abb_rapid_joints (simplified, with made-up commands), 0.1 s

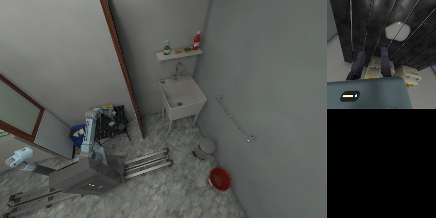R joints 33 51 2 92 -14 38 -61, 550 -306 568, 5 -5 -100, -40 91 -6, 37. Torso joints 262. Base. Camera -623 -508 2057, 53 -28 -80, -46 -89 0
MoveAbsJ [33.3,51.3,2.4,92.1,-14.4,37.8,-61.5], v10, fine, tool0;
g_MoveTo 37.4;
Set_torso [262.0];
Set_base [0.0,0.0,0.0];

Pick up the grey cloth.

MoveAbsJ [34.7,50.6,0.4,96.4,-11.1,35.4,-56.1], v300, fine, tool0;
Set_base [0.1,0.2,0.0];
